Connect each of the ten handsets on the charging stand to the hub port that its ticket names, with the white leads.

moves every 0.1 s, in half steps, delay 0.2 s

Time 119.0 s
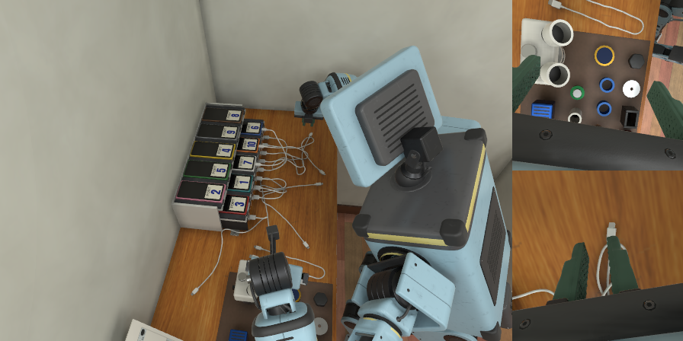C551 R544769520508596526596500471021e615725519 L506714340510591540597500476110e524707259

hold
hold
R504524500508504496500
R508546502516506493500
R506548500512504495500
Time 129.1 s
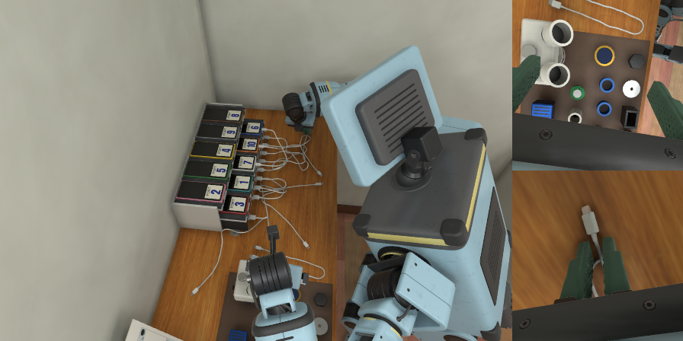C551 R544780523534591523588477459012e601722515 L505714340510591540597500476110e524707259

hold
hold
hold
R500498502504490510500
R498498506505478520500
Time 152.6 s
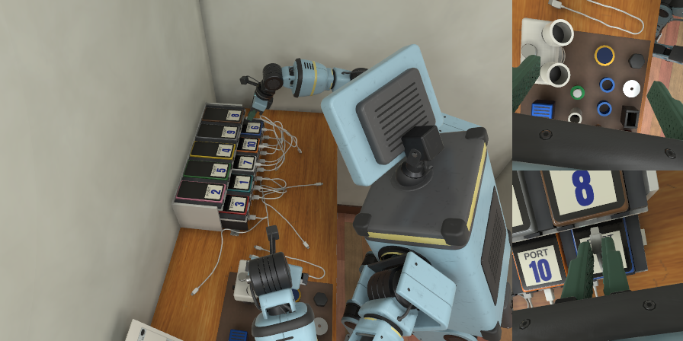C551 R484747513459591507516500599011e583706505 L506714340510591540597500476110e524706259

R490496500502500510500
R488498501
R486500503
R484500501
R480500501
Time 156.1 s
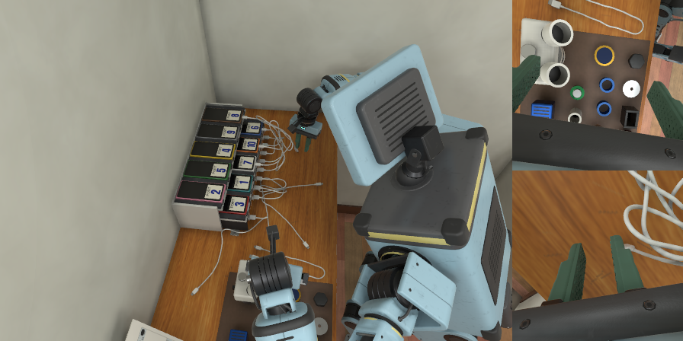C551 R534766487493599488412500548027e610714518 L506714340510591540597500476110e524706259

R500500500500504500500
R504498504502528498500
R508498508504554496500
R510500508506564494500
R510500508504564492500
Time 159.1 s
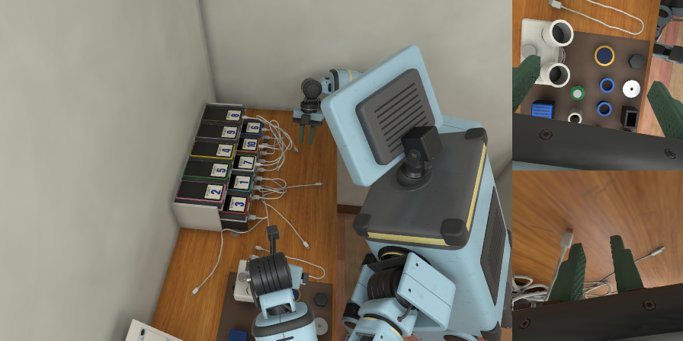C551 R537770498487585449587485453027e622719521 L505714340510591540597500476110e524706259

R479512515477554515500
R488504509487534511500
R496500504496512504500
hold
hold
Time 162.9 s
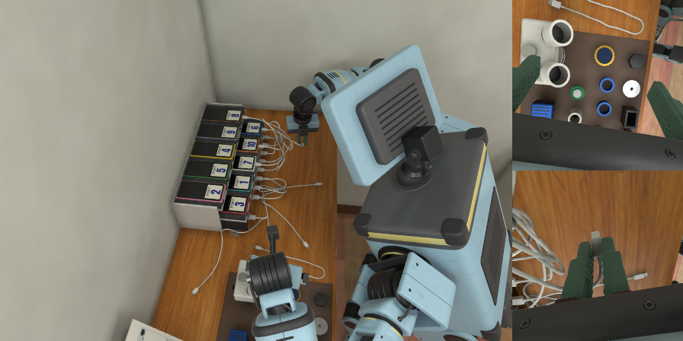C551 R532757487504600505599495512011e600704515 L505714340510591540597500476110e524706259

R472474497520444511500e490484494
R468474496519442515500e496484496
R462474496517442517500e500488498
R456474500515444519500e504492500
R450474502515444519500
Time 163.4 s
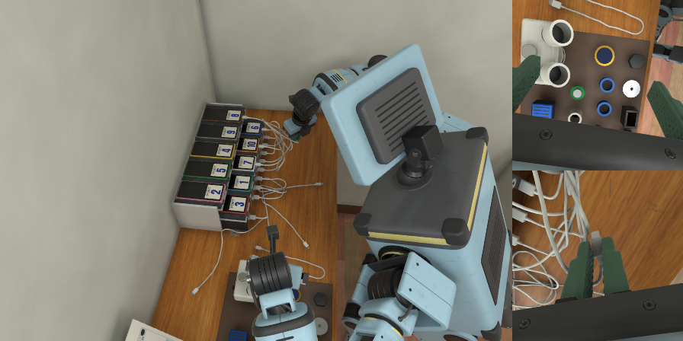C551 R524750486485597521579499562011e598699513 L506714340510591540597500476110e524706259

R440472503517444521500
R430472505515444525500
R422474506511446527500
R418480506509450524500e496510500
R418494508505462518500e476510491
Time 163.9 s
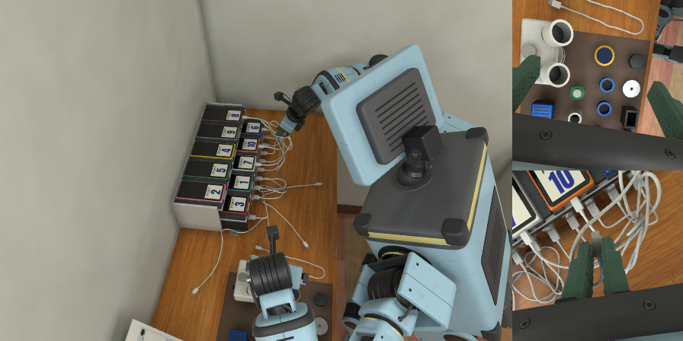C551 R506743487455588518537500593011e598700513 L506714340510591540597500476110e524706259

R419510510504476510500e465512484
R423520510502486506500
R430524509500492502500
R442518507
R456510506
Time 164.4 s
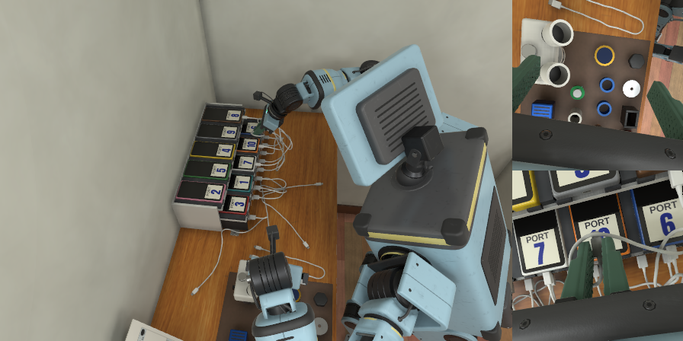C551 R485745490445583509515499599011e588704509 L505714340510591540597500476110e524706259

R476504503
hold
hold
hold
hold
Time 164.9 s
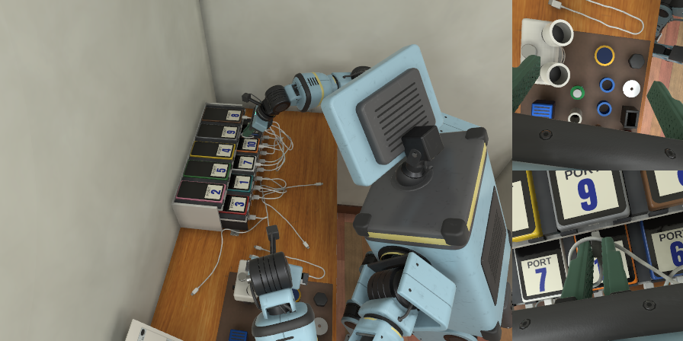C551 R479747491445583509515500599011e584705506 L506714340510591540597500476110e524706259

R524488497500508500500
R544478494500518500500
R542472496500534500500
R528474497498546500500e496466492
R520474497498552500500e483468483
R518476497500552498500e473476477
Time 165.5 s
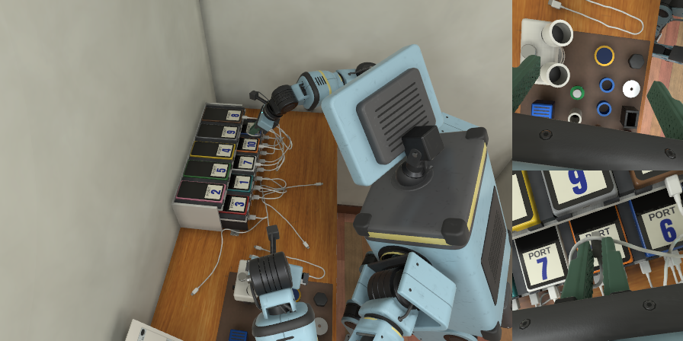C551 R487742490447582519533500594011e587700507 L506714340510591540597500476110e524706259

R518476497500552498500e473476475
R518474499500554500500e469474471
R518474497500554500500e469474469
R516478495500548498500
R510486496500530500500
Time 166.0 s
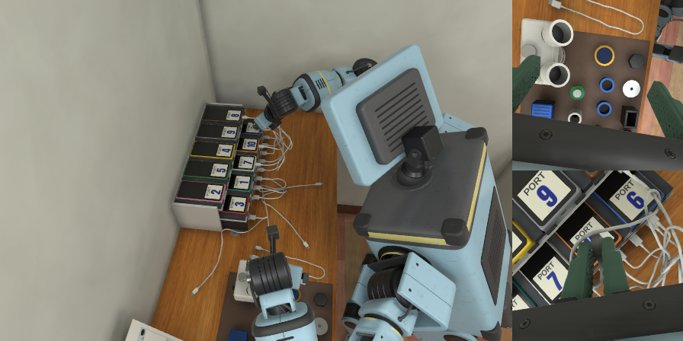C551 R492735489462583542575501567011e580693500 L506714340510591540597500476110e524706259

hold
hold
hold
R488502501500476500500
R476504501500454500500
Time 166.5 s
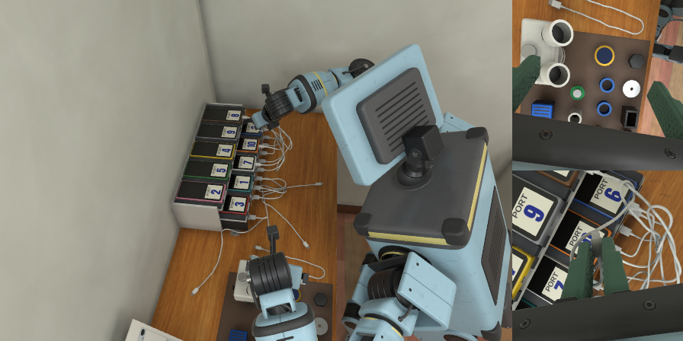C551 R494732488471583548586501552011e578692498 L506714340510591540597500476110e524706259

R472506503500446500500
R472506503500446500500
R472506501500446500500e521512519
R472506501500446502500
R472508501500446502500
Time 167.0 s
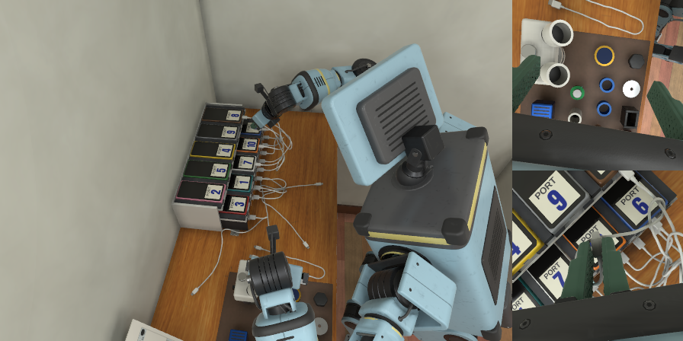C551 R487734489454583532557500582011e583696503 L506714340510591540597500476110e524706259

R474516503500448500500
R480530503500462500500
R486542505500478502500
R490546508
R492544508500498500500e498512500
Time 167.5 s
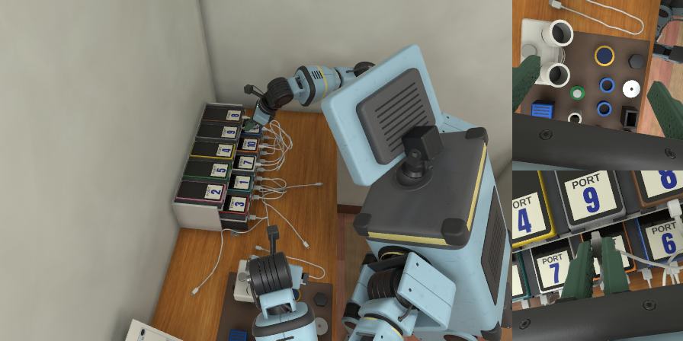C551 R481739489445583509517500598011e584703506 L505714340510591540597500476110e524706259

R494526504e496504498
hold
hold
hold
hold
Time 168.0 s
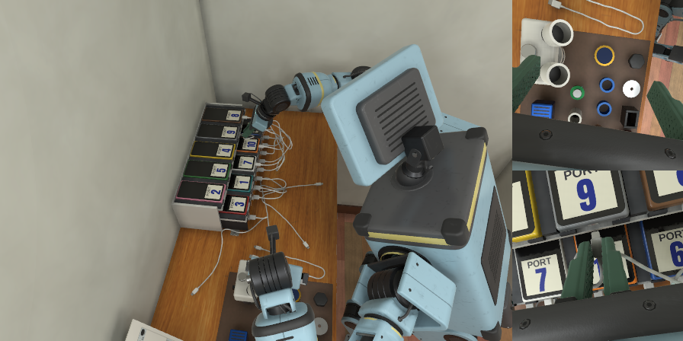C551 R479747491445583508515500599011e584705506 L505714340510591540597500476110e524706259

hold
R496498500502500504500
R492498502502500508500
R490500504502500508500
R486500501
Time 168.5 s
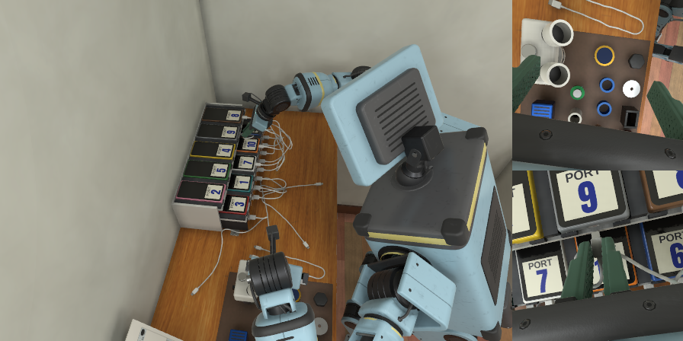C551 R478746491442581509515500599011e584705506 L506714340510591540597500476110e524706259

R484498501
R482500501
R478500503
R478500505500500502500
R482500503
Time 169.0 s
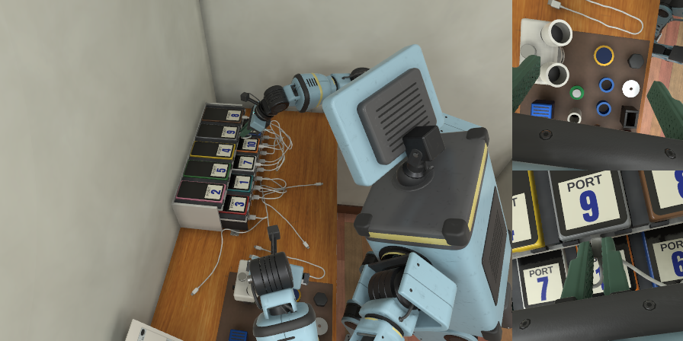C551 R476746491442581509515500599011e582706504 L506714340509591540597500476110e524706259

hold
R484500503
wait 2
R490500502
R496500502502500506510
R496500500502500504507
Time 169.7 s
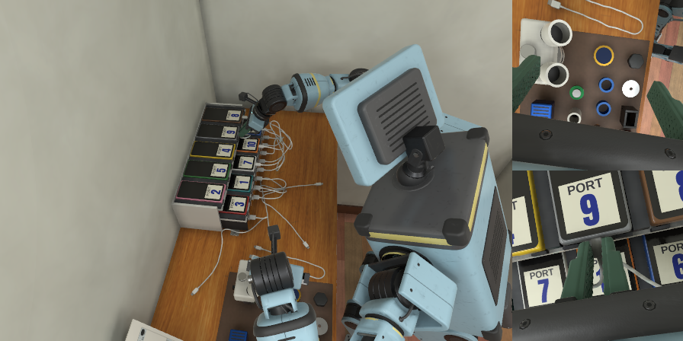C551 R476746491443582508515500599011e581706504 L506714340509591540597500476110e524706259

R496500500500500502500
hold
R504494500
R514474499
R522448493500498500500
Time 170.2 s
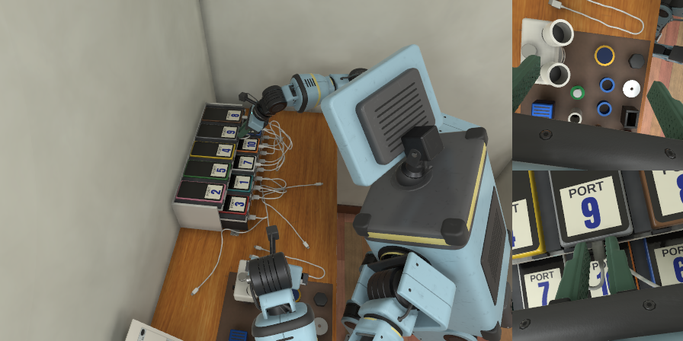C551 R475746491441580509515500599018e582706505 L505714340510591540597500476110e524706259

R525432479500490500500
R524436461500478500500e516470505
R531466431500460498500e514482507
R543498406500444496500e516504511
R549512394500438496500e512514511
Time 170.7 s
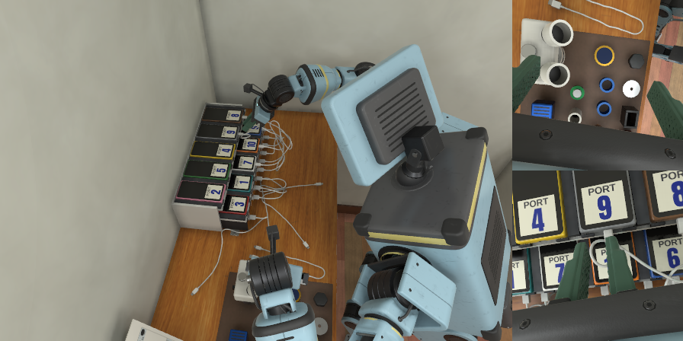C551 R481732485440580502503500600018e587700507 L506714340510591540597500476110e524706259

R551510394500438496500
R553512392502436496500
R553514392502436498500
R553512392500436498500e480514489
R553512396500436496503e473510483
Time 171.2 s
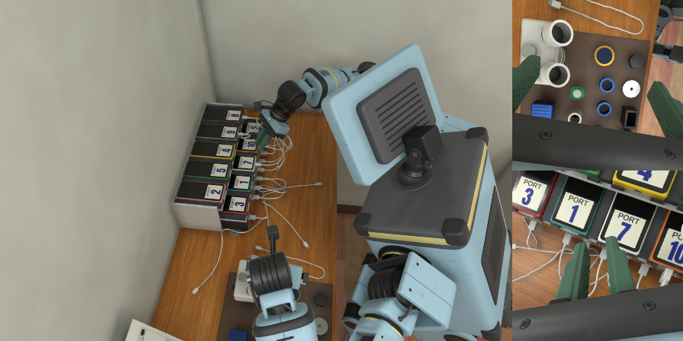C551 R494734456451582471448499585018e587704508 L506714340510591540597500476110e524706259

R555512396502436496500e467512478
R555514396502436498500e463514474
R553518402502438498500
R552530410504438498500
R546548420502442498500
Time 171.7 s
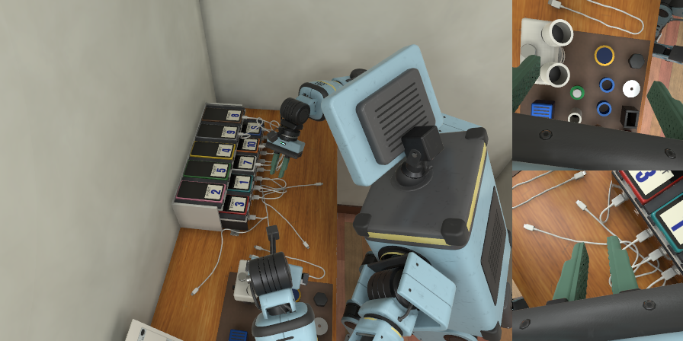C551 R509738428478584450408500540021e578708502 L505714340510591540597500476110e524706259

R537560430502444500500
R535568436502444500500e462536458
R535568440502446500500
R535568440502448500500
R533572439504446502500
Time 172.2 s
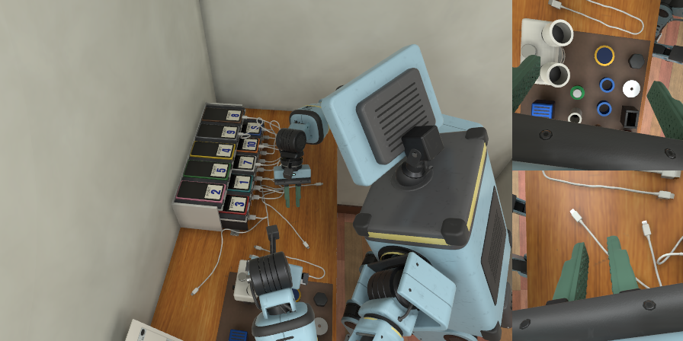C551 R520752407507585448401500486021e567717490 L505714340510591540597500476110e524706259

R533570441504446502500
R531564445502450500500e469528440
R520540467500470500500
hold
R500500500500500502500
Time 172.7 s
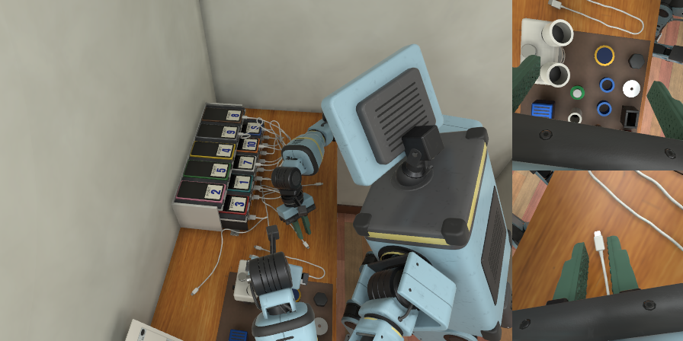C551 R529771391530586459419501442021e558726475 L505714340510591540597500476110e524706259

R500500500
R500502500
R498518506502510500500
R497536512502518500500
R499540512500516500500
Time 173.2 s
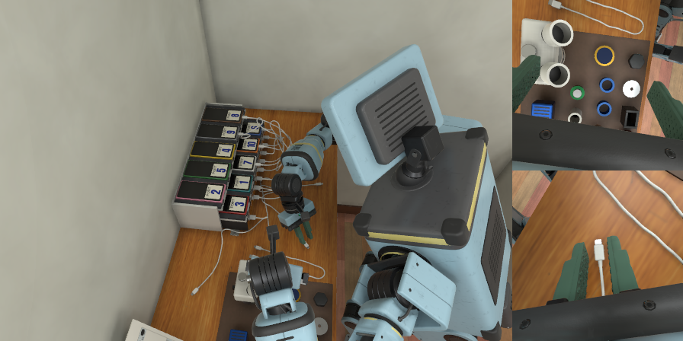C551 R529772391529587459419500442021e559727476 L505714340510591540597500476110e524706259

R500534506500508500500
R500528500
R500522500
R500512500
hold
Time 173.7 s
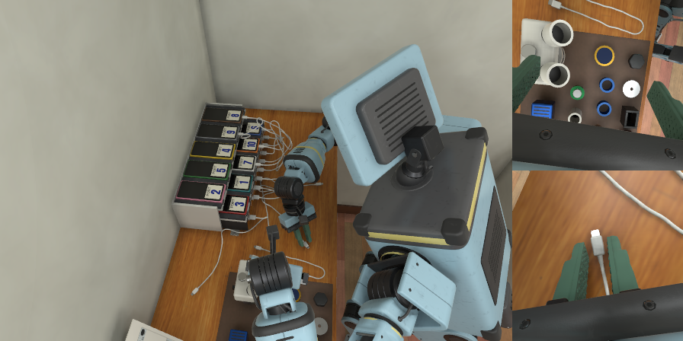C551 R529781393525587457414500449021e561732478 L505714340510591540597500476110e524706259

hold
hold
R500508502500500500479
hold
R498508500
hold
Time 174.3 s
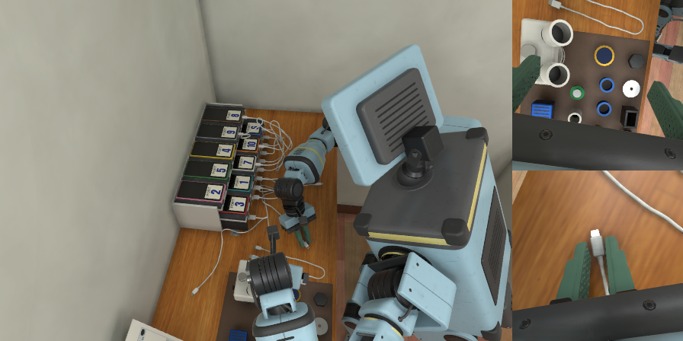C551 R529781393526587457414500449011e561732478 L506714340510591540597500476110e524706259

R496488502500510502500
R490452510500526502500e509468526
R485418517500542500500e512450537
R483406523500554500500e520444545
R477412529498560500500e526446547
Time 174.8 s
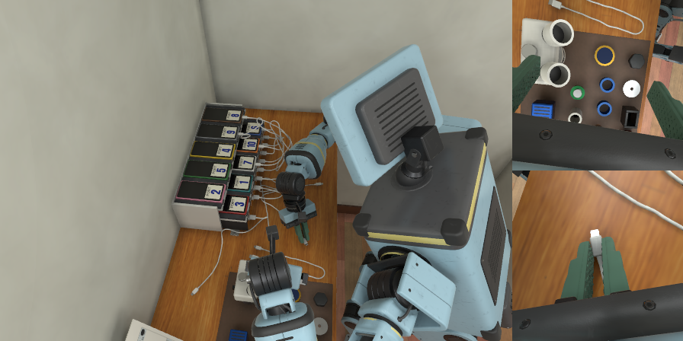C551 R527772395517587454406500466011e563726483 L505714340510591540597500476110e524706259

R470420539498564500500
R461440552500564498500
R453464566500562498500
R446482576498562500500
R444488577498560502500e534478534
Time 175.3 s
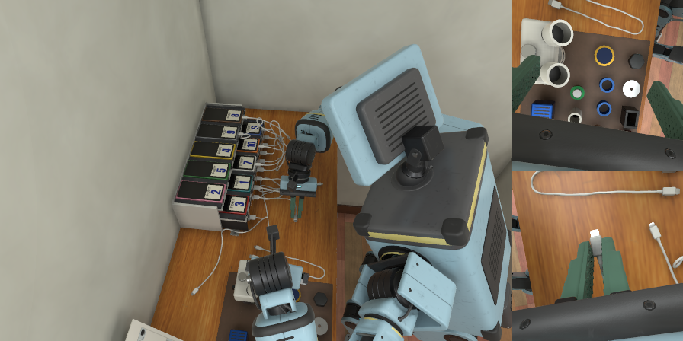C551 R518753408488587452403500525011e571714495 L506714340510591540597500476110e524706259

R444490579500558500500
R446490582500558500500
R446492584500560500500
R446492584500560500500
R448490582500560500500
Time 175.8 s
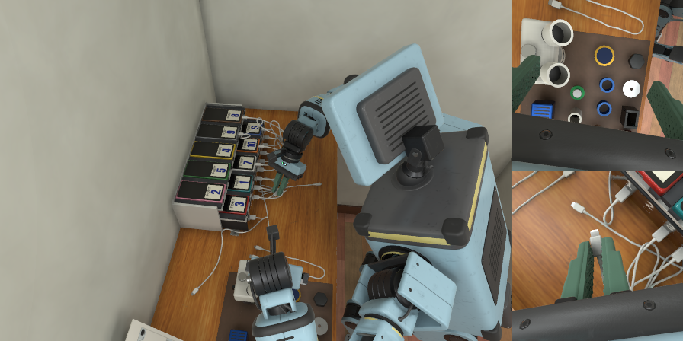C551 R503750430463586465431500573011e579709502 L506714340510591540597500476110e524706259

R448490582502560502500e502478500
R448490584502560502500e500478498
R448490584500560500500e494484494
R450490584500558500500e487486487
R452490584500558500500e485488485
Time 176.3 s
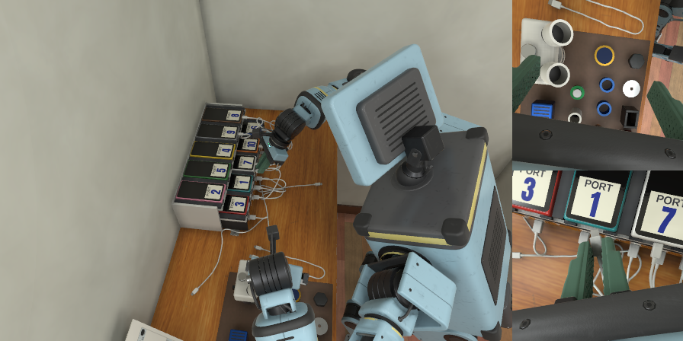C551 R489748453450586490481500598011e579705502 L506714340510591540597500476110e524706259

R453492568500546502500e481488481
R454500540500526500500
R465502514502510500500
hold
R498500500
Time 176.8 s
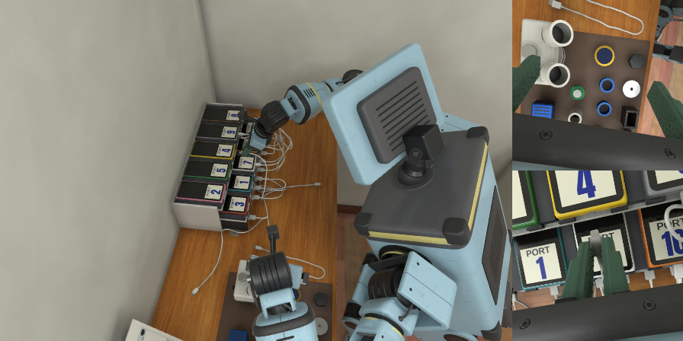C551 R477747468450586508515500599011e574703497 L505714340510591540597500476110e525706259

hold
hold
R492498502 Le496508504
R486496501
R486498501
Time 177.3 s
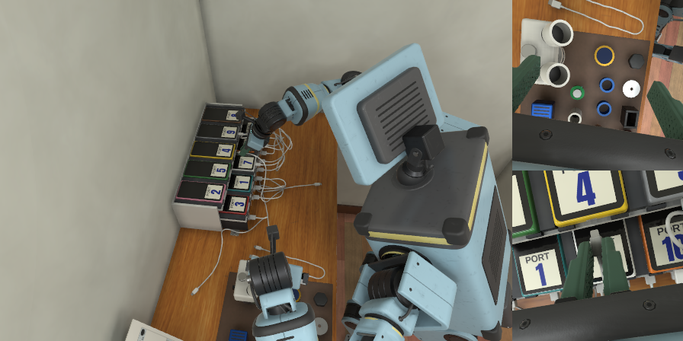C551 R476746468450586508515500599011e573704496 L506714340510591540597500476110e524706259

R486494501
R484500501
R482500503
R476500505
R472502505
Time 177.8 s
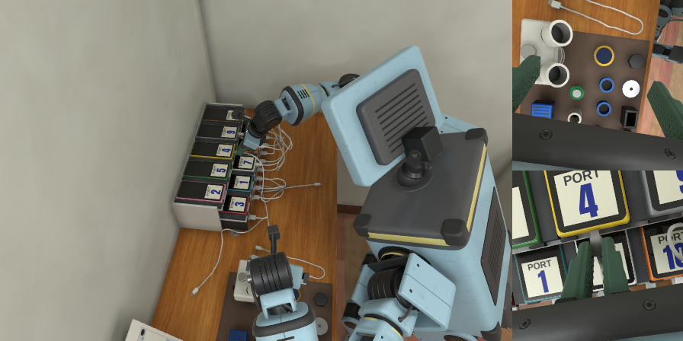C551 R474746468452587508515500599011e571704494 L506714340509591540597500476110e524707259

R472502505
hold
hold
R486502503
R498502500
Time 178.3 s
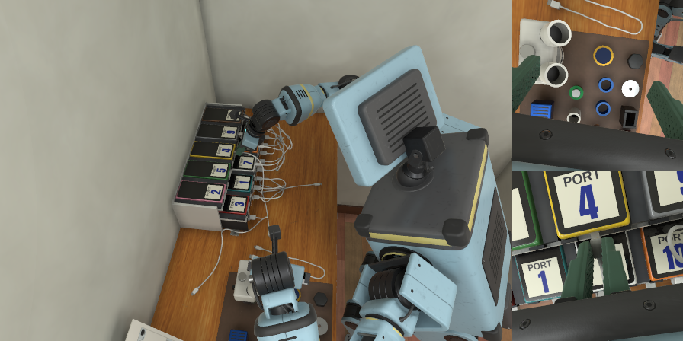C551 R474746468453588508515499599011e570704493 L506714340509591540597501476110e524707259

R510502498
R518500497
R516500497
R508500500
hold
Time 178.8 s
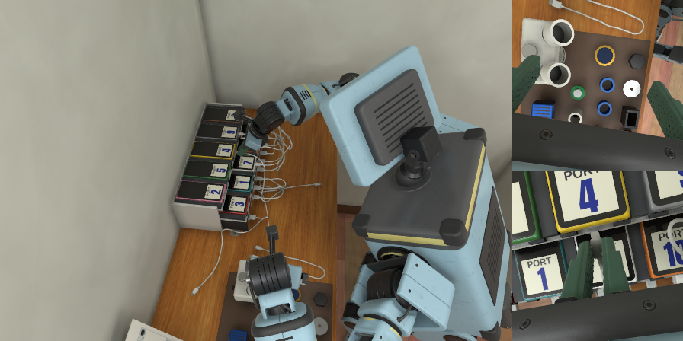C551 R476746468449586508515500599011e573704496 L506714340510591540597500476110e524707259

hold
R494500500
R488500501
R484502501
R484502501
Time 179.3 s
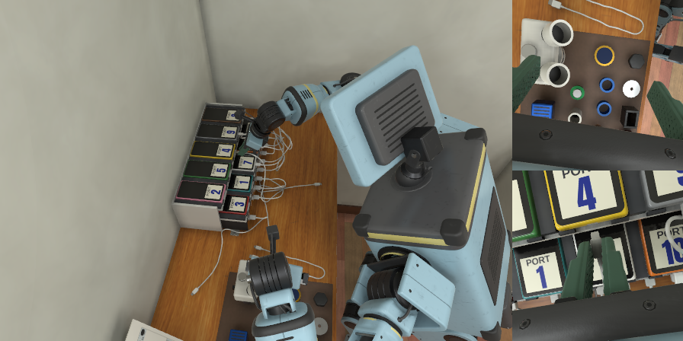C551 R475746468450586508515500599011e572705496 L506714340510591540597500476110e524707259

R484500501
R484498503
R480498503
R478498505
R484500503
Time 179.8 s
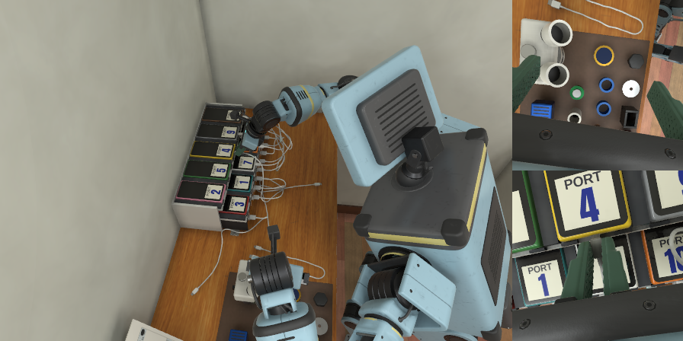C551 R472746469451587508515500599011e570705493 L506714340509591540597500476110e524707259

hold
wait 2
R492498502
R496498502500500506510e508496508
R498500502500500504507e506496506
R498500500e504494502
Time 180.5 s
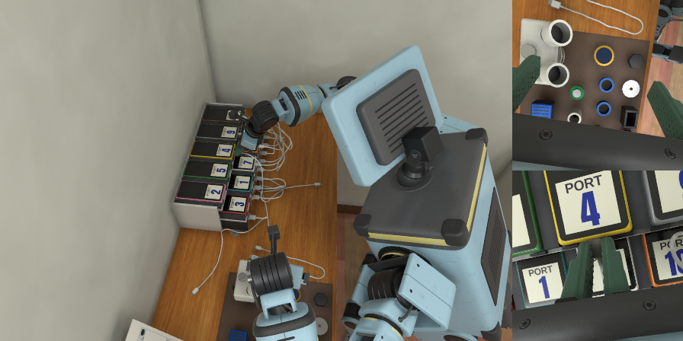C551 R472746469451587508515500599015e570705493 L506714340510591540597500476110e524707259

Re500498500
hold
R506502500
R510502498500498498500
hold
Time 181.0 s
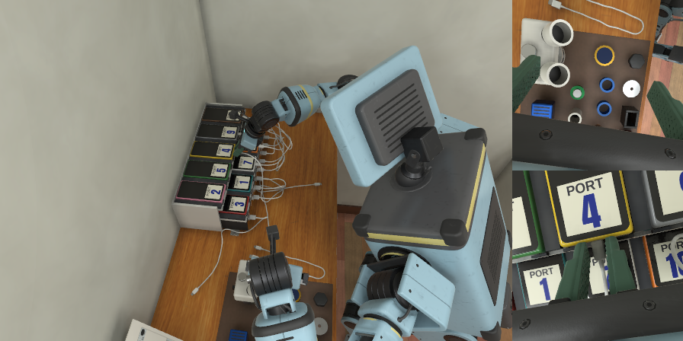C551 R472746468450586508515500599018e570704494 L505714340510591540597500476110e524707259

R502500500
hold
R502500500500500500482
hold
hold
hold
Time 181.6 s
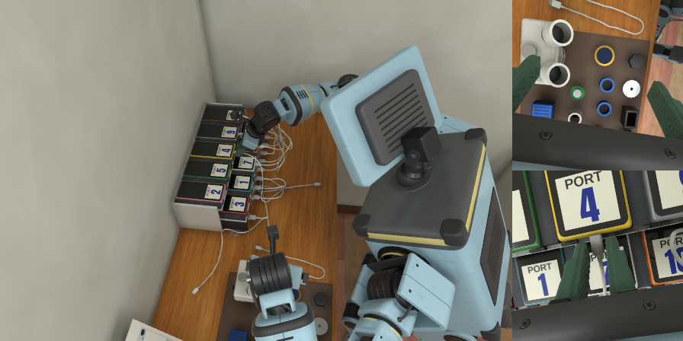C551 R473747468451587507514500599011e571704494 L505714340510591540597500476110e524707259

R498500500
R494500502
R490500502
R484500503
R482500503
hold
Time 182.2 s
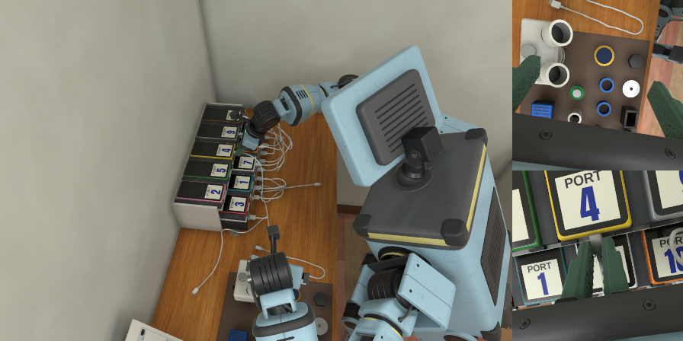C551 R473747468452587507514500599011e570704493 L506714340509591540597500476110e524707259

hold
R490500502
R496500502500500506510
R496500500500500504507
hold
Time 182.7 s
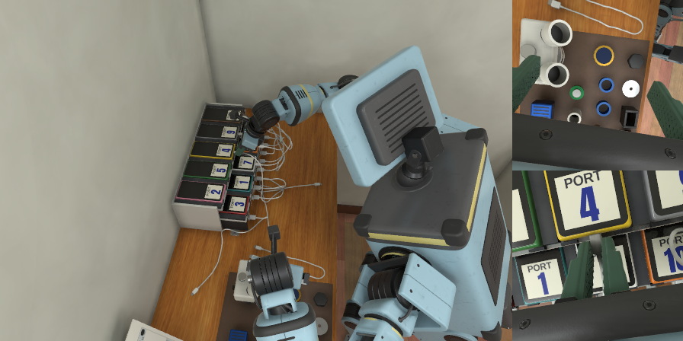C551 R473746468452587507514500599015e570704494 L506714340510591540597500476110e524707259

hold
R504494500
R512472495500500502500
R521450481
R523458447498500502500
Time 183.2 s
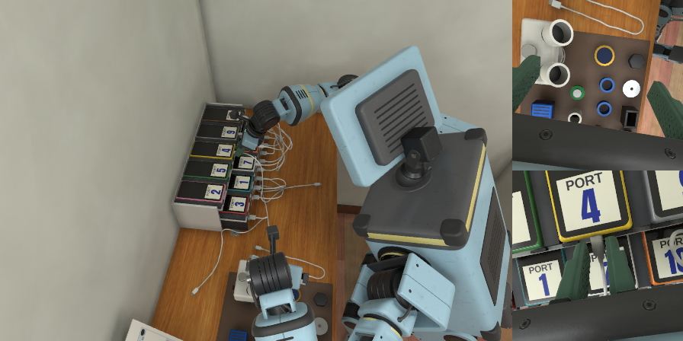C551 R473744468450587507515500599018e571703494 L505714340510591540597500476110e524707259

R518480411498500502503e489480481
R513494393498500504500e479482471
R513498394
R515502393498500502500
R515500393498500504500
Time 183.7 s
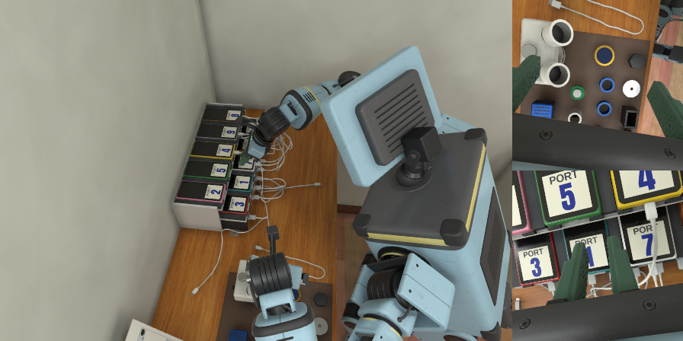C551 R478738446448585506515502599021e567698489 L505714340510591540597500476110e524707259

R515500393498500504500
R515500393498500504504e471488447
R515504393e471488441
R515512397498500502504e471496439
R512532406498500502500e473512443
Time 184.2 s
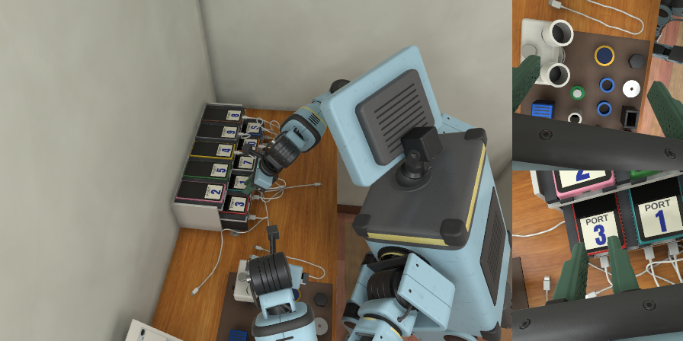C551 R482738416445583505515504599025e559696474 L506714340510591540597500476110e524707259

R510552420498498504500e476526453
R509568432496498504500e478532459
R509572436498500504500
R509574438498500504503
R507568442
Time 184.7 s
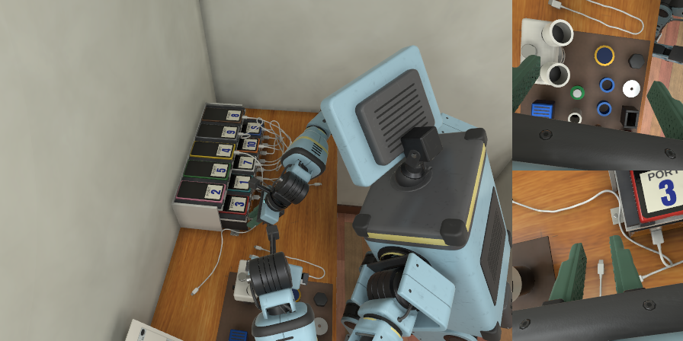C551 R485753394443582503514507599026e552703460 L506714340510591540597500476110e524707259

R504542466e491536474
R503514488e498534496
Re500538504
R503518484498500502500e498552492
R504550460e497556472
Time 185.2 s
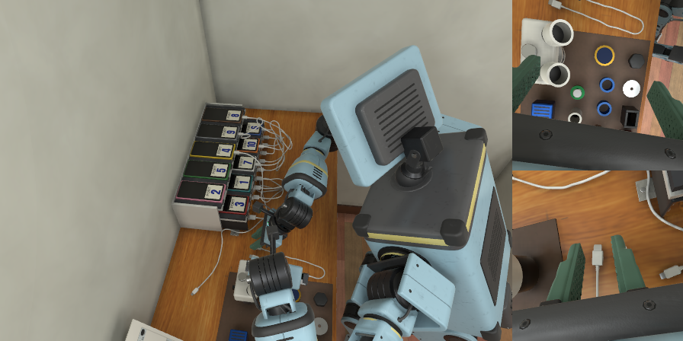C551 R486762386442581502514507599029e550713455 L506714340510591540597500476110e524707259

R504550458500500502500
R503522478500500502500
R502504496
hold
hold
